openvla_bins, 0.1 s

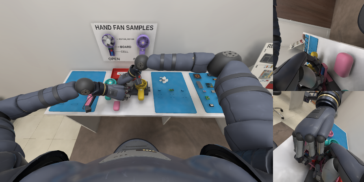R -68 -1 582, 5 62 79, -100 2 5, 4, tips 17 32 108, 20 58 109, 7 45 64, -10 42 57, -22 41 52. L -77 22 549, 22 -2 98, -93 -29 21, 18, tips 15 -31 124, 23 -63 125, 7 -63 125, -10 -40 66, -21 -39 60. Base. Head -2 55. Camera 522, 0 -57 -82

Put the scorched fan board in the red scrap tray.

128 128 128 128 128 128 23 128 127 128 128 130 128 128 128 128 128 128 128 128 128 128 128 128 128 128 128 128 55 128 128 128 128 128 128 128 128 128 128 128 128 128 128 128 128 128 128 128 128
